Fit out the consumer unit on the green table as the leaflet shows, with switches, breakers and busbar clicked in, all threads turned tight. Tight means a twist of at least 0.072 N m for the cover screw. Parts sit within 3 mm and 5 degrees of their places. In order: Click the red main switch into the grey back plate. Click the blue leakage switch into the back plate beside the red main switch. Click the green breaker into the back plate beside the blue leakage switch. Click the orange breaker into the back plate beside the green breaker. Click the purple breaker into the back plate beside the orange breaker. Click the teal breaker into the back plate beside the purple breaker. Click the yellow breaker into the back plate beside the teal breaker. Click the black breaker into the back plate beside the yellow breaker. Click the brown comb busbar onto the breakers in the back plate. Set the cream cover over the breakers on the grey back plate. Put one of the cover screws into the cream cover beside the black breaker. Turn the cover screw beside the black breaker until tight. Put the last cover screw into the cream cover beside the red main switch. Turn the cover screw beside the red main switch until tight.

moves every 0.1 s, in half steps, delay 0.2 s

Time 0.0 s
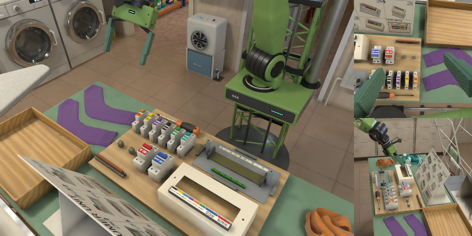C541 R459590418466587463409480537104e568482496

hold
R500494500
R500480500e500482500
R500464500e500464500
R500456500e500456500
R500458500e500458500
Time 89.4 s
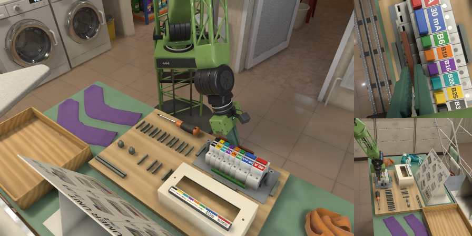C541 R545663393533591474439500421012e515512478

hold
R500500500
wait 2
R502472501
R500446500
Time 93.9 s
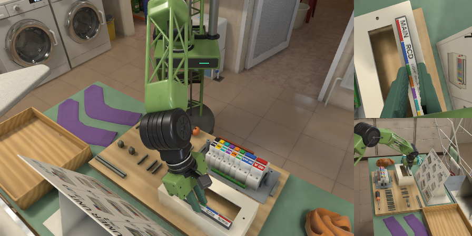C541 R512654337533591474439500421017e494539453

R502410501
R502422504
R511444513
R523464528
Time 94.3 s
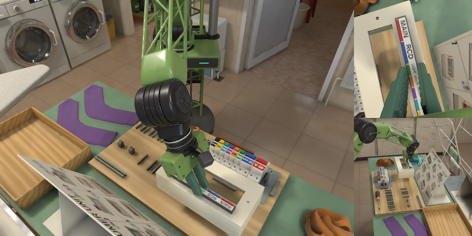C541 R512635337534591474439500421017e494531459

R538482546
R550496565
R557500576
R561500581
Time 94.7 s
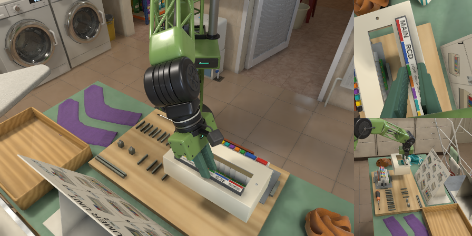C541 R520631347534590474439500421017e499522467

R561500581
R560502578
R550504568
R538512553
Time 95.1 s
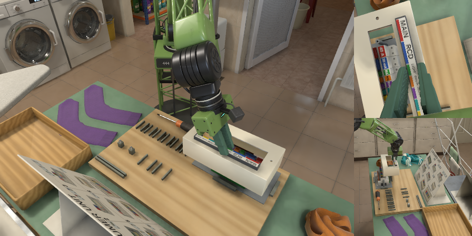C541 R533631365534590474439500421017e506511478

R524530533
R513548517
R504562505
R501566503
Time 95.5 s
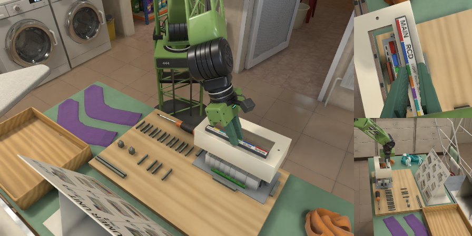C541 R539636373534591474439500421017e509509481

R500556500
R499538502
R500518500
hold
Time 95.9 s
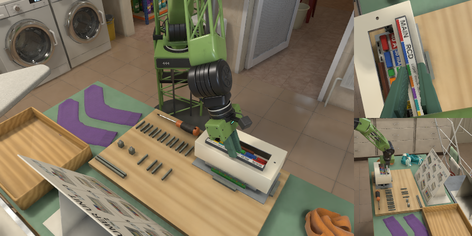C541 R539650373534591474439500421017e510515474

hold
hold
R497510501
R496522500
R497526498
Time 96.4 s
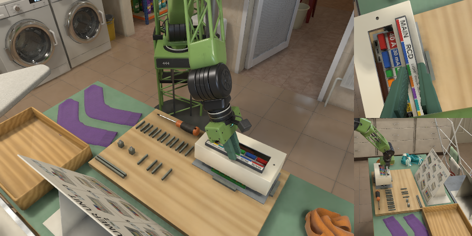C541 R539652373534591474439500421017e510516473

R500522500
R500518500
R500514500
hold
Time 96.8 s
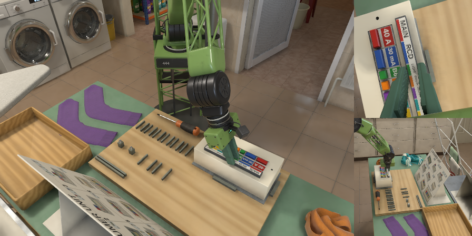C541 R539657373534591474439500421017e510518471

hold
R500502500500500500510
R498500499500500500506
hold
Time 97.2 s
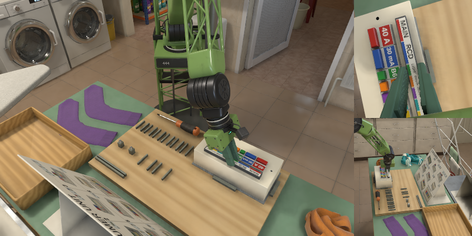C541 R539658373534591474439500421020e510519470

hold
hold
R502500501
hold
hold
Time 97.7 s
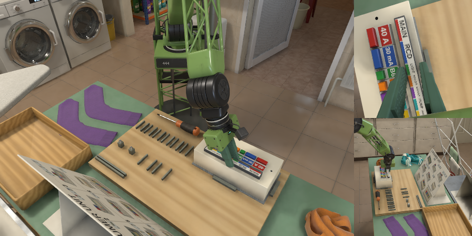C541 R538658372534591474439500421023e510519470

R500478500
R495458501500496500500
R479462508498486503500
R458482515498472508500
R432494527497454512500
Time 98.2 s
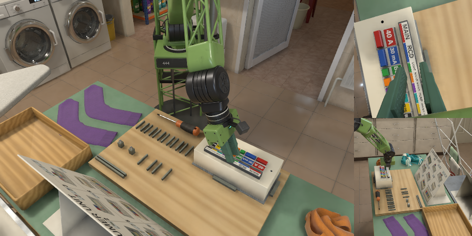C541 R537651373534591475443499418023e509515474

R413498536496440514500
R402502539495436516500
R401504541496434519500
R401504541496432519500
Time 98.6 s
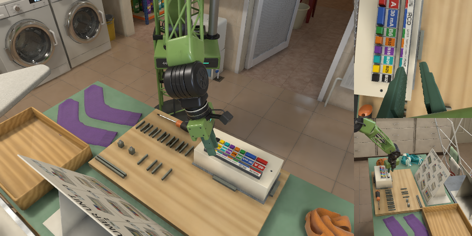C541 R521651379533593485475493403023e502514475

R399504540496432519500
R398504541496434519500
R399504540494434517500
R397506539496432519500
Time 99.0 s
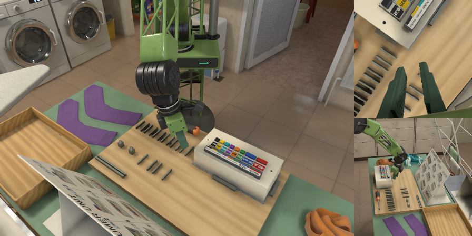C541 R499651388525597495528488405023e491513476

R396506538496434519500
R399514535496436519500
R403528533496438519500
R414546530495446516500
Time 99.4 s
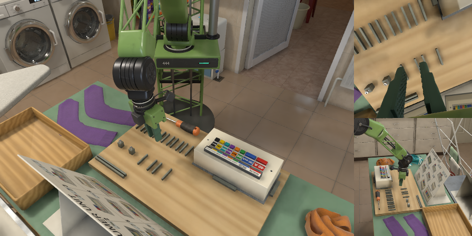C541 R474653398511599501576492436023e480511480

R426556526497454512500
R446552519498468511500
R468538511499480506500
R485518505
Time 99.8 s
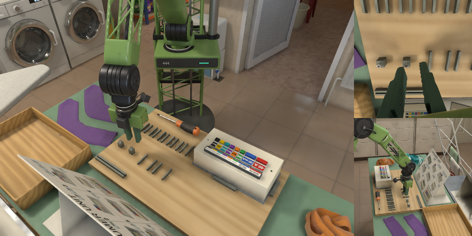C541 R458663403502600501593498464023e475513479

R493506500499498502500
R500500500
hold
R501502498500500500493
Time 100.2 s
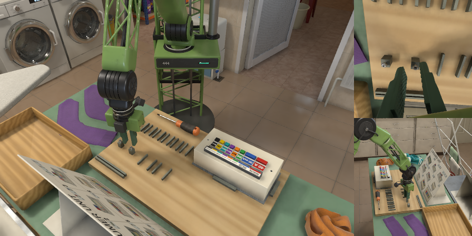C541 R455666404500600500595500470023e472515477

R502512497
R503522495500502500500
R502526497
R500524500
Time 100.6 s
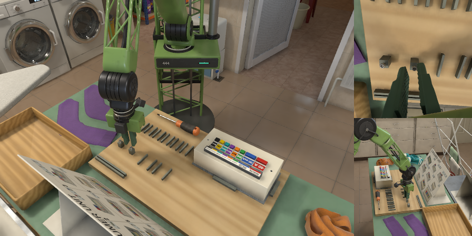C541 R456669403500600500595500469016e472516475

R500514500
hold
hold
R500500500500500500484
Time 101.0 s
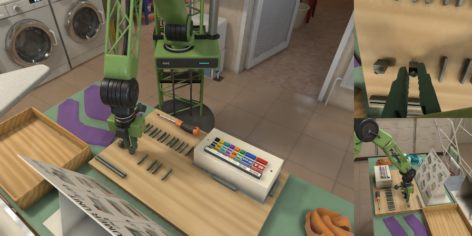C541 R456672403500600500595500469016e472518473

hold
hold
hold
hold
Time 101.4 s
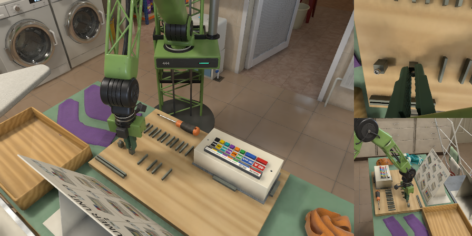C541 R456672403500600500595500469008e472518474

hold
hold
hold
R500478500
R504452500500496500500
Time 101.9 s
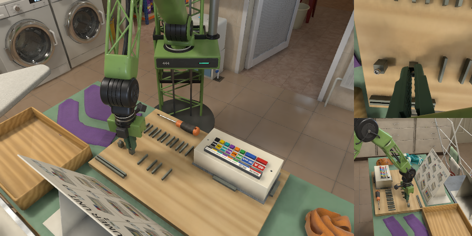C541 R456672403500600500595500469008e472518474

R517428499500484500500
R530422497500472500500
R540428499500460500500
R546444497500448500500
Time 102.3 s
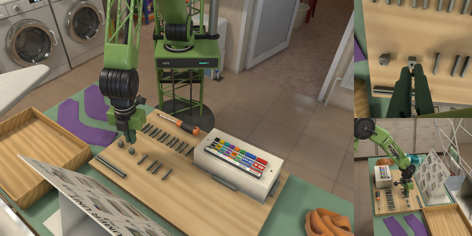C541 R458660403500600500597500477008e476511481

R551470493502438501500
R554490495502432501500
R557500495500430500500
R556500496501430498500
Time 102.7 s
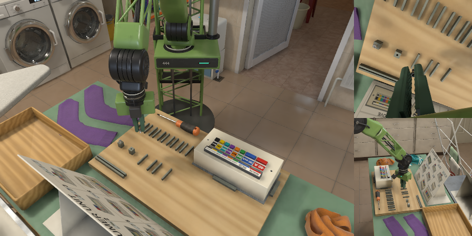C541 R469650402500600500598500520008e483507484

R556500496501430498500
R557502495498428499500
R556500496498428499500
R556500496500430500500
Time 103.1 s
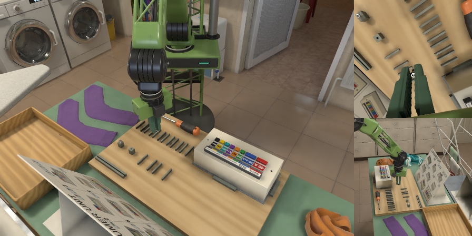C541 R482650401500600500573500568008e490506484

R554500495500430500500
R557500495500428500500
R556500496500428500500
R557502495500428500500
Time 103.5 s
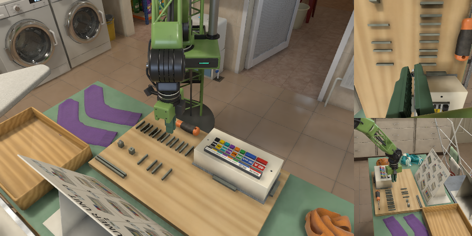C541 R493650400500600500533500594008e495506484

R554500495500430500500
R554500495500430500500
R554500495500428500500
R554502495501430498500
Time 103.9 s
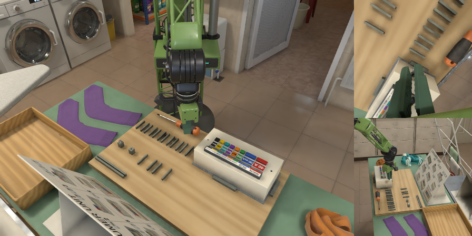C541 R507650399500600500472500596008e504507483

R546510497501442498500
R536518498498456499500
R524526498498468499500
R517528499500480500500
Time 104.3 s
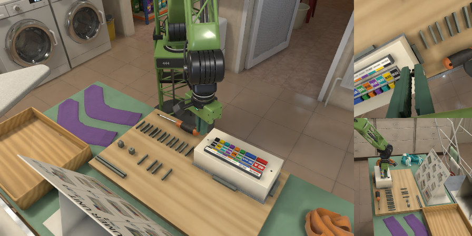C541 R517652398500600500430500572008e510509481

R510520499500490500500
R504506500500496500500
hold
hold
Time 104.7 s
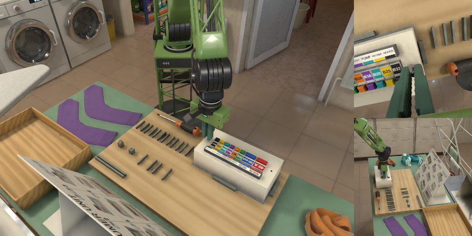C541 R521657398500600500421500562008e512511479

R500502500
R500504500
R500508500
R500510500
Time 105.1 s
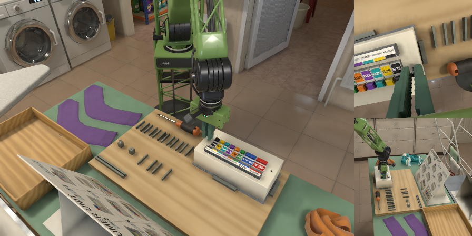C541 R521657398500600500421500561008e512511479

R500510500
R502510501
R502510501
R500508500500506500500
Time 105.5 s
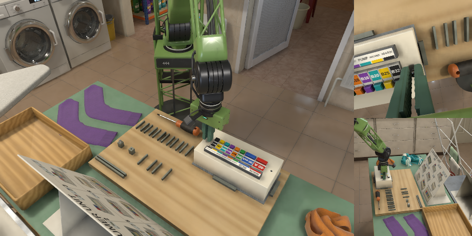C541 R521659398500600500421500561008e512512478

R500506500500534500500
R499502502500564500500
R499502502500578500500
R499502502500582500500
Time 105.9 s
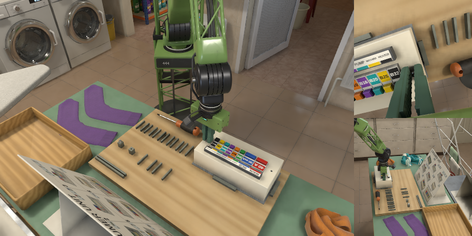C541 R521660399500600500434500575008e512512477

R499502502500582500500
R501502503500582500500
R501502503500582500500
R501502503500580500500
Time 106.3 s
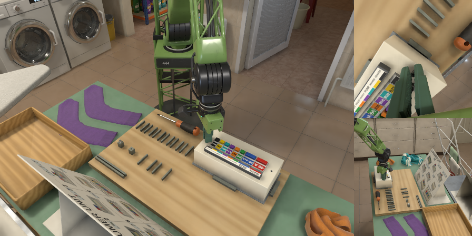C541 R520660399500600500490500600008e512512478

R501502503501580498500
R502502504501582498500
R502502504500582500500
R502502504502580501500
